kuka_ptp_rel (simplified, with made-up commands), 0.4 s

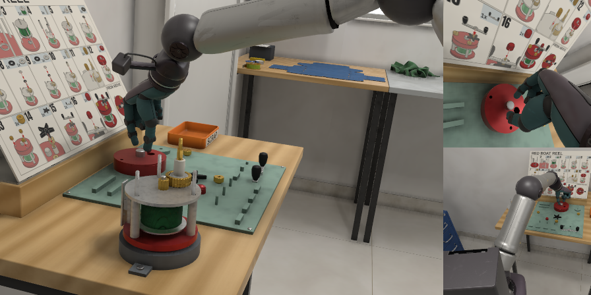R joints 37 48 14 60 -40 45 45, 645 -380 52, -5 -3 -100, 58 -81 0, 15, tips 15 25 124, 16 68 126, 6 43 74, -10 40 66, -21 39 59. Torso joints 520. Base. Camera 588 554 339, -10 -95 -29, -99 8 8

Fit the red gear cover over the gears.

PTP_REL {A1 -0.15, A2 0.30, A3 -0.32, A4 0.16, A5 -0.06, A6 -0.48, A7 0.28}
GRIP(15.5)
